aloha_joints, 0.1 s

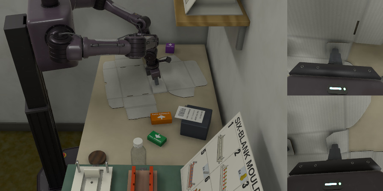R joints 84 4 -114 69 -59 -6 -19, 539 17 40, 18 4 -98, -6 -100 -5, 0. L joints 69 39 -91 79 -63 -18 122, 552 209 24, 17 -2 -99, 6 100 -1, 0. Torso joints 835. Base. Camera 130 -1416 1174, 17 75 -64, 97 -24 -2
[1.204, 0.683, -1.595, 1.378, -1.104, -0.316, 2.132, 0.00, 1.464, 0.069, -1.993, 1.210, -1.021, -0.105, -0.336, 0.00, 0.835, 0.000, 0.000, 0.000]

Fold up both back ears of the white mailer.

[1.187, 0.671, -1.606, 1.357, -1.077, -0.329, 2.119, 0.00, 1.531, 0.206, -1.965, 1.367, -1.046, -0.106, -0.336, 0.00, 0.835, 0.000, 0.000, 0.000]
